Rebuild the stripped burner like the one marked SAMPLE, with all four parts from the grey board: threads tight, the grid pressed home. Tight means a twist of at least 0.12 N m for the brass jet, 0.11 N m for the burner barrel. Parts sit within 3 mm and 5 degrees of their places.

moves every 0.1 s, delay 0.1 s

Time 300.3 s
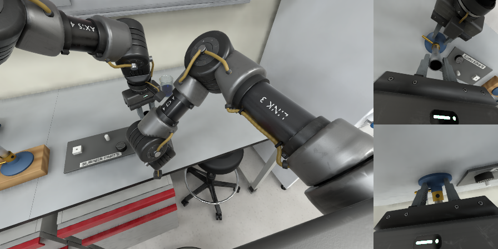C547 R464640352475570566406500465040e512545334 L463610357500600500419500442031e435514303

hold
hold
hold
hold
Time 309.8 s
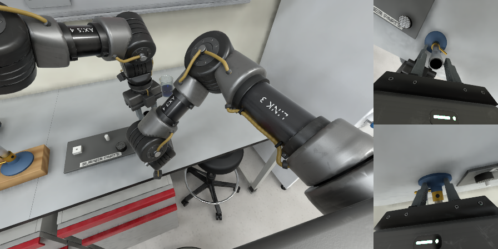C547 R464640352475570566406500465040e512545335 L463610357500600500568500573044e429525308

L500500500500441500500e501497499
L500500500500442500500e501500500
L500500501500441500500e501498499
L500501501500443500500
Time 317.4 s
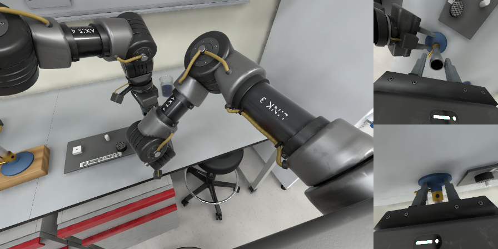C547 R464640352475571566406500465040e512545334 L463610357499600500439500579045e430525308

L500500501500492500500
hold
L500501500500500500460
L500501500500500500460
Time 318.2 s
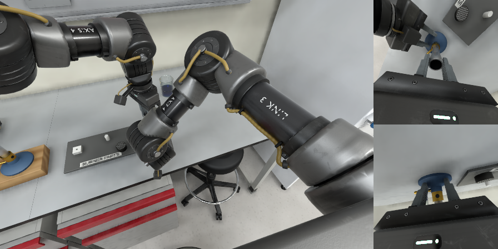C547 R464640352475571566406500465040e512545334 L463610357500600500430500571031e430525307

L501500500500533500500
L501500500500547500500
L501500500500554500500e506486495
L501500500500558500500
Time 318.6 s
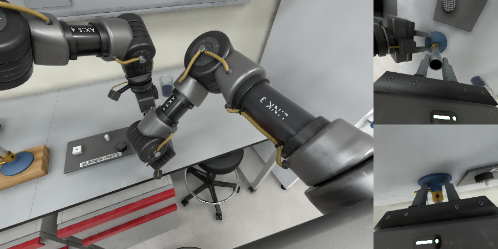C547 R464640352475571566406500465040e512545334 L463610358500600500469500595031e430523307

L501500499500559501500e505489496
L501500499500559501500e502495498
L500500500500559500500e499500500
L500501500500559500500e499500500
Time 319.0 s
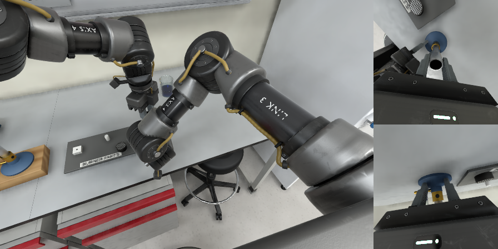C547 R464640352475571566406500465040e512545334 L463610357500600500547500588031e432519305

L500500500500559500500e500500500
L501500500500559500500e499499499
R500502501 L501500500500558500500e499501500
R500503501 L501500500500558500500
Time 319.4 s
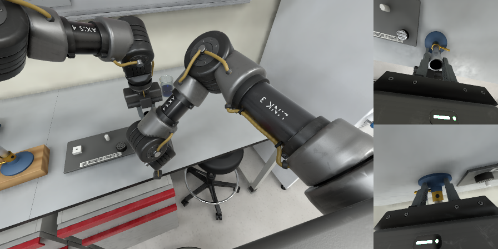C547 R464640352475571566406500465040e512545334 L463610357500600500596500527031e432519305

R500504502 L501500500500558500500e499498499
L501500500500559499500e498500500
L501500500500559499500e497500500
L501501501499559499500e498501500
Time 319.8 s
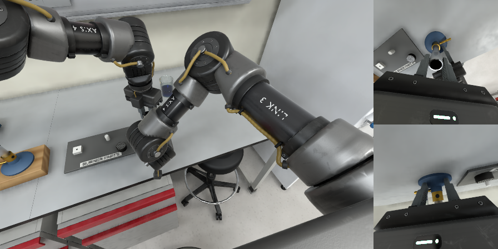C547 R464640352475570567406500465040e512545335 L463610358499600500587501451031e433518306

L501500500500558499500e498501501
L501500500500558499500e498501501
L501500500500559499500e499499500
L501500500499559500500e500500500
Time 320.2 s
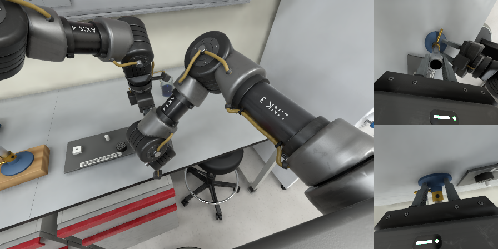C547 R464640352475570567406500465040e512545335 L463610358500600501525501403031e432518305

L501500500499558500500
L501500500499558500500
L501500500499557500500
L501500499499548500500
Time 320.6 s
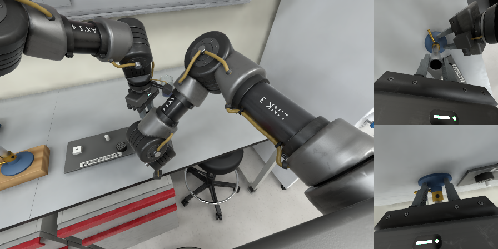C547 R464640352475570567406500465040e512545335 L463610358500600500449500414031e433517305

L501500499499536500500
L500501499499521500500
L498501499499509501513
hold
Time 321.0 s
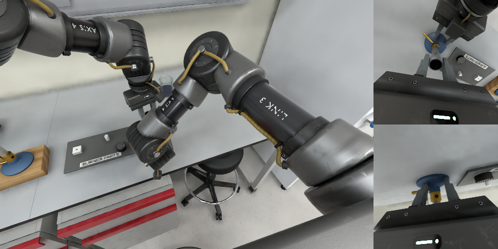C547 R464640352475571566406500465040e511545335 L464610358501600501418501442031e435514304

hold
hold
hold
hold
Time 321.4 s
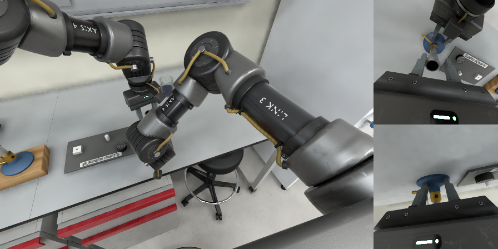C547 R464640352476570567406501465040e512545335 L463610357500600500418500443044e436514304

hold
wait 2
L499501502
hold
hold
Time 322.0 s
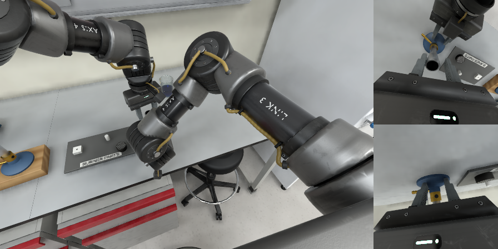C547 R464640352476570567406501465040e512545335 L463610358500600500417500444044e436514304

hold
R500503501 L499492501500493500500
R500502501 L499481501500486500518
L498465501500479500500
L494458499500476500500e493482491
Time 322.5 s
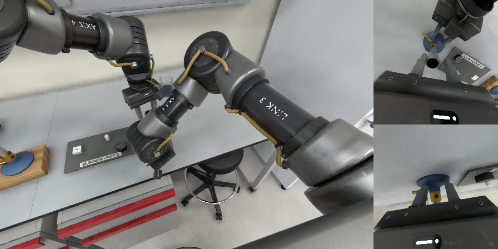C547 R464640352475570567406501465040e512545334 L463607358500600500423500436044e435512303

L484464495500474499500
L473481491499473499500
L462504489499473500500
L456520487499472500500
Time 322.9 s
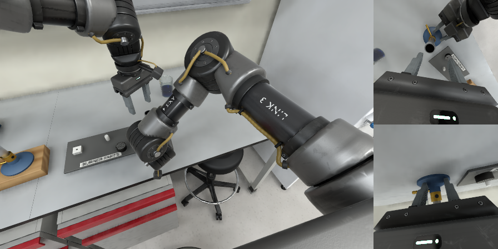C547 R464641352475570566406500465040e512546335 L458594356500600500449500414062e429506299

L456531486500473500500
L458536487500473500500
L466541489500473500500
L476546493500473500500
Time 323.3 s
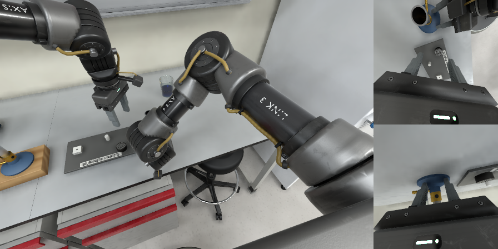C547 R465641352475571566406500465040e512545335 L441604350500600500484500401062e411511299

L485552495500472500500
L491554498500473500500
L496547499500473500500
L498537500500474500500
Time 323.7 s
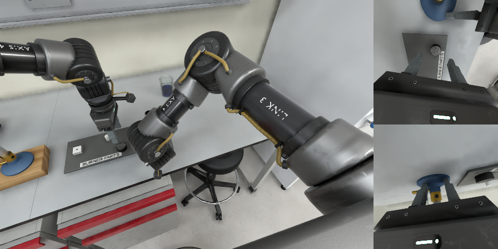C547 R465641352475571566406500465040e512545334 L434624348501600500522500402062e402525302

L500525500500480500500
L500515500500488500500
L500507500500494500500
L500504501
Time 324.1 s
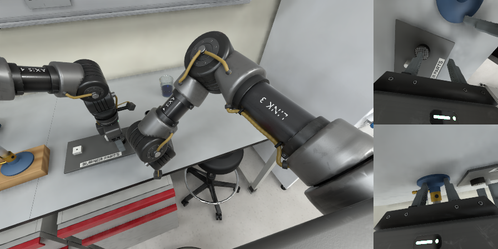C547 R465641352475571566406501465040e512545334 L433635348500600500548499412062e401535304

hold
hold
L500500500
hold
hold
